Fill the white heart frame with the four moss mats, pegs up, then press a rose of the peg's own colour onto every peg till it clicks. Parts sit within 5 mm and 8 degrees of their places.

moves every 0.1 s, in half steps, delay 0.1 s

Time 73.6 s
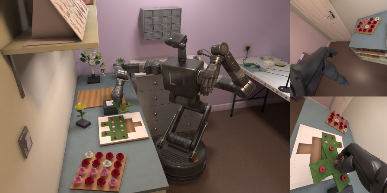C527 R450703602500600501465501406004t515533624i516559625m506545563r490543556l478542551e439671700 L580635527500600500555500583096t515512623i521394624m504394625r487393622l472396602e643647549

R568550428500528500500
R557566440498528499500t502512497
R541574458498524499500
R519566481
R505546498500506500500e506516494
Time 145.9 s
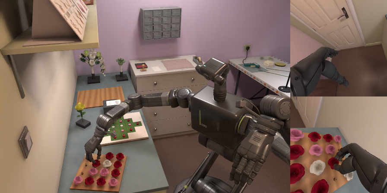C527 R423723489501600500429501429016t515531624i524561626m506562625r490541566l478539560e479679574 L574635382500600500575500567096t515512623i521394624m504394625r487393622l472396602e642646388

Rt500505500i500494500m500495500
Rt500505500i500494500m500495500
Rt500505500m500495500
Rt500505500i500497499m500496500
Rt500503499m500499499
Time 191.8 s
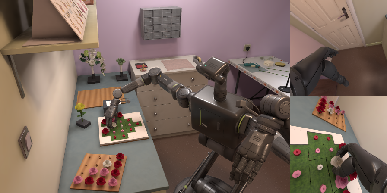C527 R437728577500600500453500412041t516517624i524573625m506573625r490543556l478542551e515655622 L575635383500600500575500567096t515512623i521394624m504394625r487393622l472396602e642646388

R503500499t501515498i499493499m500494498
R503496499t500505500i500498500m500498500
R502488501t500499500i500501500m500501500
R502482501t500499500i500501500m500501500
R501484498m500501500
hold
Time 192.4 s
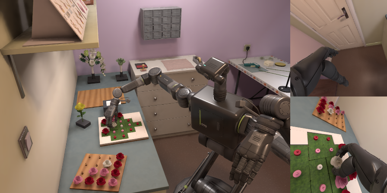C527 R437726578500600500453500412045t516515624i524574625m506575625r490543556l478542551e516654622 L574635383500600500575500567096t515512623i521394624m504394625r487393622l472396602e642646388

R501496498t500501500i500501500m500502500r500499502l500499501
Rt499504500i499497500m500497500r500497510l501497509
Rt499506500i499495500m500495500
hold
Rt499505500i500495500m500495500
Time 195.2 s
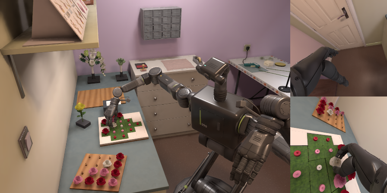C527 R437725578500600500453500412033t515522624i524568625m505570625r490543556l478542551e516654622 L575635382500600500575500567096t515512623i521394624m504394625r487393622l472396602e642646388

Rt501515497i499492498m500491497
R503494499t500509498i499496499m500494498r500500501l501499501
Rt500506499i499497500m500496499r500499503l501499502
Rr500499504l501498503
hold
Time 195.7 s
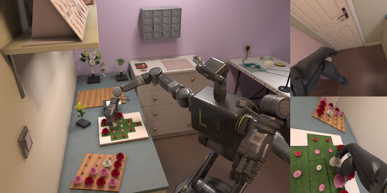C527 R437724578500600500453500412033t515521624i524568625m506570625r490542557l478542552e516654622 L574635383500600500575500567096t515512623i521394624m504394625r487393622l472396602e642646388

R501502498r500500502l500499502
R501506498t501505499i500498499m500497499r500500501
R501506498t500502500i500499500m500499500r500500499l500500499
R502500501t499500500i500501500m500501500
R501482498t500499500i500502500m500502500
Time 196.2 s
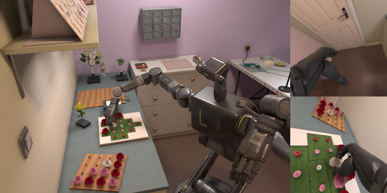C527 R437725578500600500453500412033t515520624i524568625m506569625r490541560l478540554e516654622 L574635383500600500575500567096t515512623i521394624m504394625r487393622l472396602e642646388

R500462496t500499500i500503500m500503500
R497438480500504500500t500497500i500506500m500505500r500500501l500500501
R492428460500508500500t500492500i500511500m500509500r500499504l501499502
R482446427500512500500t500494500m500508500r500499505l501498503
R476476401500514500500r500499505l501498503
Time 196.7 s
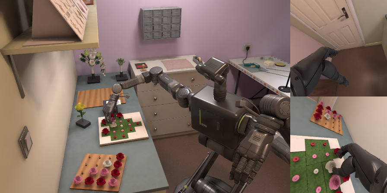C527 R436715574500600500451499413044t515516624i524575626m506575625r490541560l478540554e516653623 L574635383500600500575500567096t515512623i521394624m504394625r487393622l472396602e642646388

R473496386500514500500r500500502l500500502
R473498386500514500500r500500502l500500502
R473498386500516500500
R474498388500516500500
R473498386499516502500l500501501
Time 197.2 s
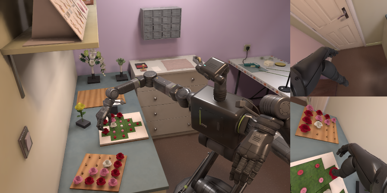C527 R429712548500600500440500420053t515512624i524581625m506580625r490540565l479538558e504658614 L574635382500600500575500567096t515512623i521394624m504394625r487393622l472396602e642646388

R473496386499516502500
R474496388500516500500
R474498388500514500500
R474498387501514503500e445530407
R474498388501516503500e452522404
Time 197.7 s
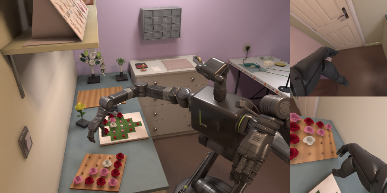C527 R422712522501600500431500428053t515512624i524581625m506580625r490540566l478539559e488670596 L574635382500600500575500567096t515512623i521394624m504394625r487393622l472396602e642646388

R474496387499516502500e455518397
R474498388500516500500e464516393
R474498387500514500500e469510384
R474498388499514502500
R475500389501514503500
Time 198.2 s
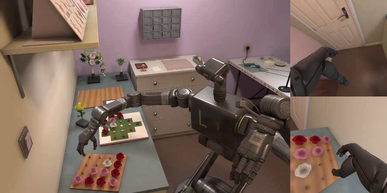C527 R414712494501600500422501437053t515512624i524581625m506581625r490540566l478539559e477674570 L574635382500600500575500567096t515512623i521394624m504394625r487393622l472396602e642646388

R473500390501516503500
R474506391500516500500
R476516401500514500500
R485532431499510502500
R492542468501506503500
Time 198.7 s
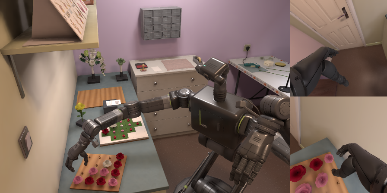C527 R407714463501600500414501449053t515512624i524581625m506581625r490540566l478539559e476673537 L574635382500600500575500567096t515512623i521394624m504394625r487393622l472396602e642646388

R496532495
hold
R501500503
hold
hold
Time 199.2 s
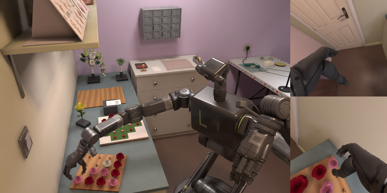C527 R405720459500600501413501451053t515512624i524581625m506581625r490540566l478539559e478675530 L575635382500600500575500567096t515512623i521394624m504394625r487393622l472396602e642646388

hold
R501498503
R500498504
hold
hold
hold
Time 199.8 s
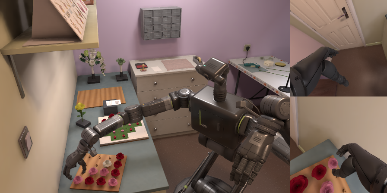C527 R405720459500600501413500451053t515512624i524581625m506581625r490540566l478539559e478675530 L575635382500600500575500567096t515512623i521394624m504394625r487393622l472396602e642646388

R503504506497500505500
R505510507493500510500
R506520510489500517500
R505522507487500520500e495526552
R504526505489500517500e498522538
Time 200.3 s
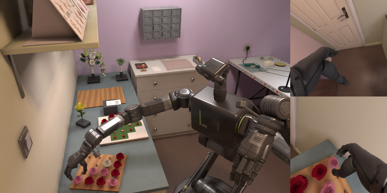C527 R406723460492600496413491451053t515512624i524581625m506581625r490540566l478539559e477678537 L574635382500600500575500567096t515512623i521394624m504394625r487393622l472396602e642646388

R502526501492500511500
R500524500
R500518500
R500510500
hold
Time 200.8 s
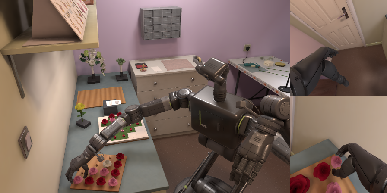C527 R405729459485598491414483452053t515512624i524581625m506581625r490540566l478539559e478683542 L574635382500600500575500567096t515512623i521394624m504394625r487393622l472396602e642646388

hold
Rt500503500i500497500m500497500
Rt500505500i500495500m500495500
Ri500495500m500495500
Rt500505500i500495500m500495500
Rt500499500i500494500m500501500
Rt500503499i500498499m500498499
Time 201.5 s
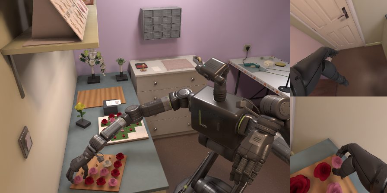C527 R405729459485598491414483452045t515516625i524576626m506577626r490540566l478539559e478683542 L574635382500600500575500567096t515512623i521394624m504394625r487393622l472396602e642646388

Rt501510498i499496499m500495498r500500498l500500499
Rt502517497i499494499m500491498r500500497l501500497
Rt501517497i499493499
Rt501510499i499494499m500494499r500500497l501501497
Rt500506500i499496500m500496500r500500497
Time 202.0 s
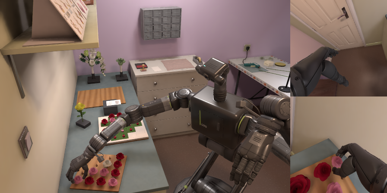C527 R405729459485598491414483452042t515518624i524575625m506576625r490540563l479539557e478683542 L575635382500600500575500567096t515512623i521394624m504394625r487393622l472396602e642646388

Rr500501498l500501498
Rm500496499
hold
hold
R501480503
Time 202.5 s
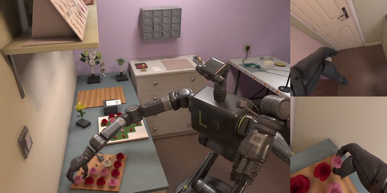C527 R405729459485598491414482452043t515517625i524575626m506576625r490541560l479540554e478683542 L575635382500600500575500567096t515512623i521394624m504394625r487393622l472396602e642646388

R501458503
R503426511500498500500t500507499i500495499m500495499l500500501
R508412523500494500500t500507499i500496499m500494499
R517426557500490500500t500508498i500496499
R527460589500488500500t500509499m500493499r499501499l500500499e495484606
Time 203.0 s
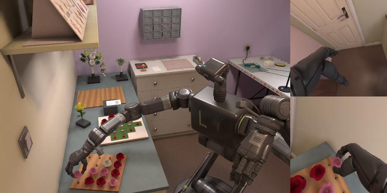C527 R406720461485598491414483451036t515521624i523571625m506574625r490541561l479540555e476678545 L574635382500600500575499567096t515512623i521394624m504394625r487393622l472396602e642646388

R533486613500488500500t500511498i500496499m500492498e505490627
R535494616500488500500t500512498m500491498r500501498l500500498e516490627
R536500615501486498500t500513497i500495499m500490497e525490622
R536500615501486498500t501514497m500489497r500501498e533484617
R536500615499486497500t501515497i499495500m500488497l500501499e540478612
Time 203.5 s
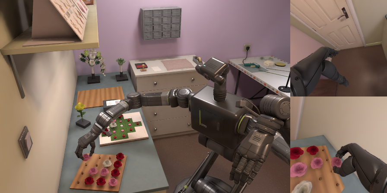C527 R414712486485598490420482442034t515522624i524569624m506574626r490542559l478541553e479675574 L574635382500600500575500567096t515512623i521394624m504394625r487393622l472396602e642646388

R535498616499488497500t501516496i499495499m500487496r500501498l500501499
R536498615501488498500
R538500616500486500500
R537498613500486500500
R536498615500486500500
